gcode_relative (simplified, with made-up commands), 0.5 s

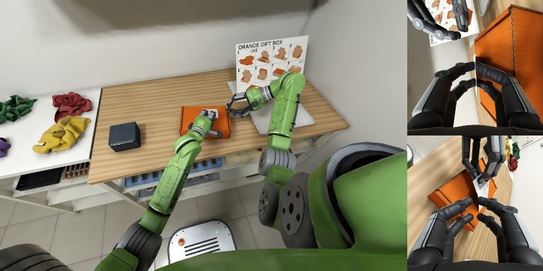R 564 -262 1028, 26 75 -61, 61 36 71, 6, tips 18 -11 146, 18 11 146, -18 11 147, -18 -11 147. L 560 -163 1010, 77 -53 -37, -30 21 -93, 0, tips 18 4 144, 18 -5 144, -18 -3 144, -18 7 144. Base. Head -14 56. Camera 101 -20 1567, 54 -13 -83, -24 -97 0

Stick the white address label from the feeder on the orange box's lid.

T1 G91 G1 X48.1 Y81.4 Z-21.6 A-9.6 B-3.1 C13.8 S6.6
T2 G91 G1 X-0.4 Y0.1 Z-8.3 A1.7 B2.6 C0.2 S0.0
